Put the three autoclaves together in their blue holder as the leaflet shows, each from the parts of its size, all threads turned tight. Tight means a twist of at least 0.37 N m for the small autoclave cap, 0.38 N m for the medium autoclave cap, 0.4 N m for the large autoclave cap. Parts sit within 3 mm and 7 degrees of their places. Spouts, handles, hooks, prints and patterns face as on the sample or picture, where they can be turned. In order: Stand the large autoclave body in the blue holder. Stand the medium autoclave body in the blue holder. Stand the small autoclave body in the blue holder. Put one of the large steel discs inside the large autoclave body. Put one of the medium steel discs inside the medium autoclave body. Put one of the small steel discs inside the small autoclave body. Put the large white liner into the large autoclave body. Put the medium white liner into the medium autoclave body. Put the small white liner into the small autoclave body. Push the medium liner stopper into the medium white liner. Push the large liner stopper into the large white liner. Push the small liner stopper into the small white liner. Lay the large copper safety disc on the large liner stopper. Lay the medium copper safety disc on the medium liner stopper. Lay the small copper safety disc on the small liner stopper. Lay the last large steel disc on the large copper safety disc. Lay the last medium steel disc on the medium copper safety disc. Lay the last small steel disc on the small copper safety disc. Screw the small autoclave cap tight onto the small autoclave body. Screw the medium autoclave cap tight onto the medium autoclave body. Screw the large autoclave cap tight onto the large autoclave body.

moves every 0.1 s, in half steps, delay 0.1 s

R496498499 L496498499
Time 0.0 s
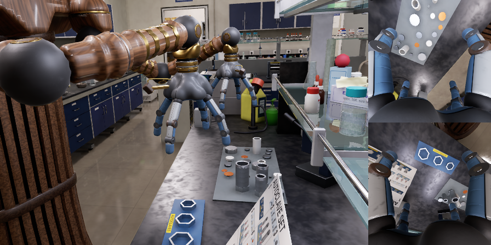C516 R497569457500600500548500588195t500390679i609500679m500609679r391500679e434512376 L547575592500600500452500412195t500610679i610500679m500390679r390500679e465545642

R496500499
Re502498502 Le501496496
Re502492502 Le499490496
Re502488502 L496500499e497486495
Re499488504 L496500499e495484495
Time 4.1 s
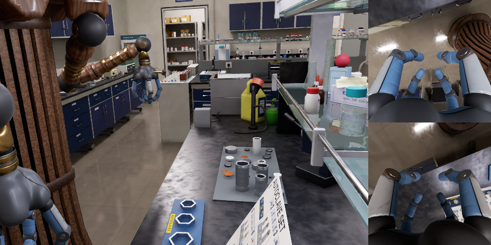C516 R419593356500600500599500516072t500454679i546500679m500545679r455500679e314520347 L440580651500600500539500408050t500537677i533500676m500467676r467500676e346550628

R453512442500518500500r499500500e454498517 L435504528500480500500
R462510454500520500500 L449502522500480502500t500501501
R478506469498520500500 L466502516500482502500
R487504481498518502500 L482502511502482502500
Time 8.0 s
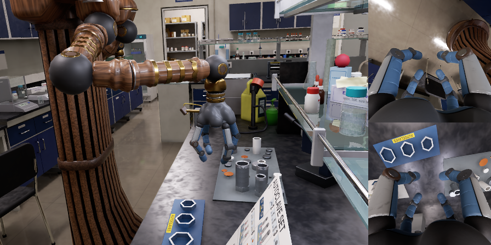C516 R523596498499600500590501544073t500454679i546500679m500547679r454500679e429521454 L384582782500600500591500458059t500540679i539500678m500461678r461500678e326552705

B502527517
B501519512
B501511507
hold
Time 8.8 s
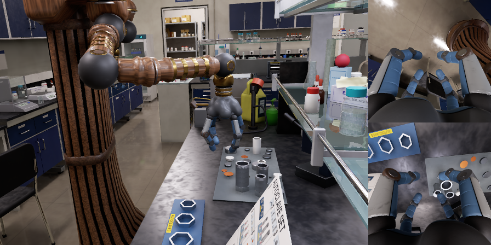C516 R529597511500600500588500547073t500454679i546500679m500547679r454500679e436521464 L378581789500600500592500461059t500540679i539500678m500461678r461500678e323552711

hold
E497500
E482499
E455497
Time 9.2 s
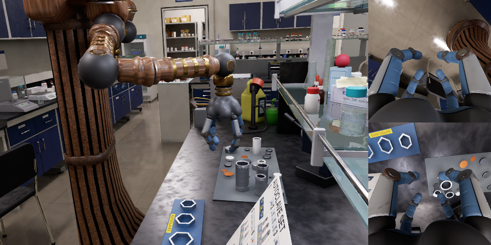C516 R529597511500600500588500547073t500454679i546500679m500547679r454500679e436521465 L378582790500600500592500461059t500540679i539500678m500461678r461500678e323552711

E423495
E393493
E370492
E354491
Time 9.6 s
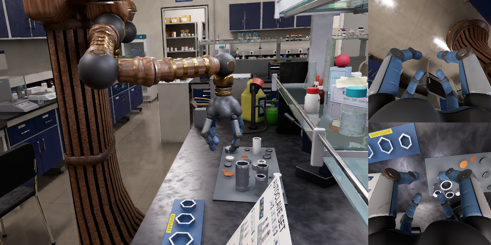C516 R529597511500600500588500547073t500454679i546500679m500547679r454500679e436521465 L378581789500600500592500461059t500540679i539500678m500461678r461500678e323552711

E347491
E350491
E364492
E386493
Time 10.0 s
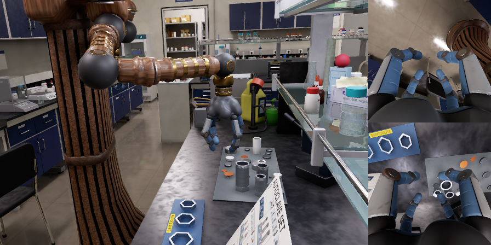C516 R529597511500600500588500547073t500454679i546500679m500547679r454500679e436521465 L378581789500600500592500461059t500540679i539500678m500461678r461500678e323552711

E415495
E449497
hold
hold
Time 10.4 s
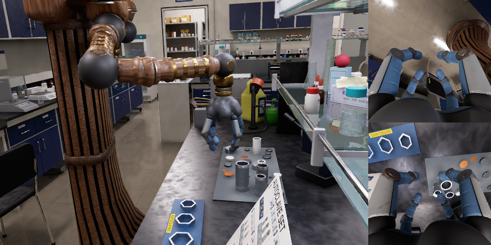C516 R529597511500600500588500547073t500454679i546500679m500547679r454500679e436521465 L378581789500600500592500461059t500540679i539500678m500461678r461500678e323552711

hold
hold
hold
hold
R504502505500494500500
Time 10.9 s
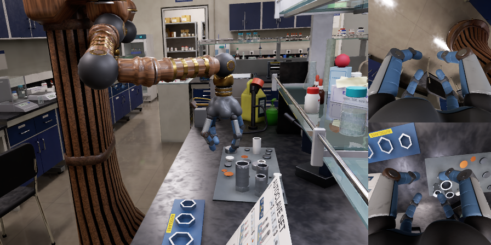C516 R529597511500600500588500547073t500454679i546500679m500547679r454500679e436521465 L378581789500600500592500461059t500540679i539500678m500461678r461500678e323552711

R510506510500484500500
R520512517500476500500
R530518523500472500500
R537524530500468500500
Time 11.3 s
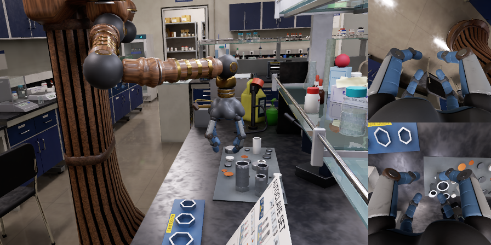C516 R534600515499600500577500564073t500454679i546500679m500547679r454500679e442521466 L378581789500600500592500461059t500540679i539500678m500461678r461500678e323552711

R543526535500468500500
R545528537499468498500
R542528533499468498500
R534524529500468500500e548498514
